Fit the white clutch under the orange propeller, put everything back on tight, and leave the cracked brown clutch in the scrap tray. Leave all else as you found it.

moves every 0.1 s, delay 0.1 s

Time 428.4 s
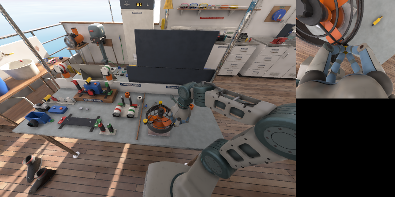C545 R547641336500600500590500456014t500484658i516500657m500516658r485500657e580553276 E509545

R500494500500479500500
R500497500500454500500i498500499
R500500500500442500500t500501500i497500499
R500500500500439500500i497500499
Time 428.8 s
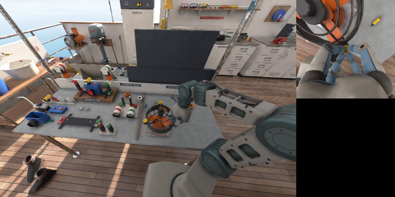C545 R547640336500600500597500476013t500483658i519500659m500515658r484500657e580553275 E509545

R500500500500438500500m500501500
R500500500500439500500
R500500500500439500500
R500500500500439500500
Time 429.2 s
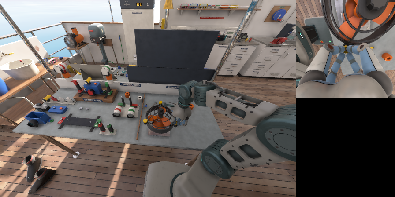C545 R547640336500600500579500561013t500484658i517500658m500516658r484500657e580553275 E509545

R500500500500439500500
R500500500500439500500
R500500500500439500500
R500500500500439499500
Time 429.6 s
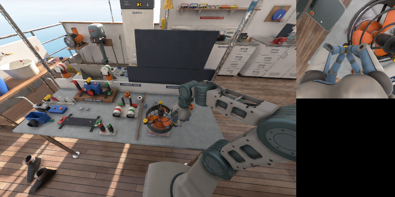C545 R547640336500600500502500600013t500484658i517500658m500516658r484500657e581553275 E509545

R500500500500439499500
R500500500500439500500
R500500501500439500500
R500500501500439500500
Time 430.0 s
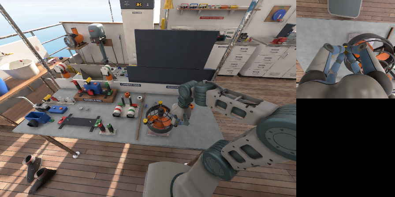C545 R547640336500600500424500564013t500484658i517500658m500516658r484500657e581553275 E509545

R500500500500439500500
R500500499500439500500
R500500499500439500500
R499500500500439500500
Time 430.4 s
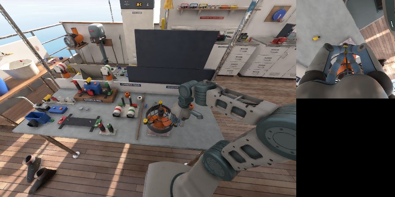C545 R547640336500600500402500481013t500484658i517500658m500516658r484500657e580553276 E509545

R500500500501439500500
R500500500501439500500
R500500500500439500500
R500500500500443500500
